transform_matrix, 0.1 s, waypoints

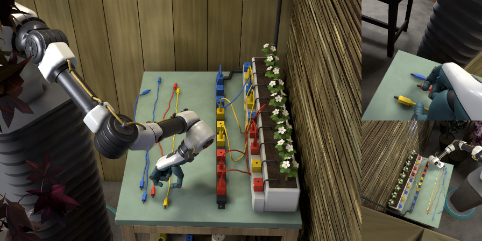R 135 -500 51, -27 -16 -95, -50 87 0, 13, tips 17 27 107, 17 67 108, 6 43 74, -10 41 66, -22 39 60. Base. Camera -593 -1267 1242, 55 52 -65, 66 -75 -4
matrix: -0.823 -0.501 -0.268 0.135 -0.476 0.865 -0.157 -0.500 0.311 -0.001 -0.950 0.051; gripper: 0.013; thumb: 0.017 0.027 0.107; index: 0.017 0.067 0.108; middle: 0.006 0.043 0.074; ring: -0.010 0.041 0.066; little: -0.022 0.039 0.060
base: 0.000 0.000 0.000

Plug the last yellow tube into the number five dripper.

matrix: -0.822 -0.501 -0.270 0.126 -0.475 0.866 -0.159 -0.505 0.313 -0.002 -0.950 0.033; thumb: 0.016 0.027 0.105; ring: -0.010 0.041 0.065
base: -0.001 0.000 -0.001
